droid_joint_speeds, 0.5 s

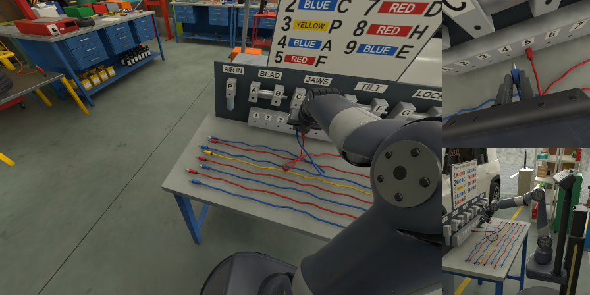R joints -6 18 87 -7 41 11, 585 36 117, 57 -2 -82, -3 -100 1, 16. Torso joints 325. Base. Camera 17 177 531, 66 20 -73, 29 -96 0

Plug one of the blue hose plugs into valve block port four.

[-0.07, 0.28, -0.01, -0.11, -0.27, 0.15, 1.00, 0.000, 0.000, 0.000, 0.000]
